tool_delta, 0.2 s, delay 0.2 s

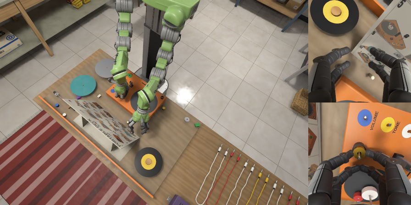R -117 1008 529, 0 100 0, 38 0 93, 21, tips 18 -18 147, 18 18 146, -18 6 142, -18 -6 142. L -7 982 277, -15 87 -47, -99 -17 1, 42, tips 18 29 146, 18 -29 146, -18 -30 147, -18 30 147. Base. Camera 1114, 9 90 43, 100 -10 0

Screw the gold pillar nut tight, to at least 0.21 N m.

R508487500500501610485t500515494i500482493m500493497r500507497 L500500499500500500501t500500500i500500500m500499500r500500500 B500500500
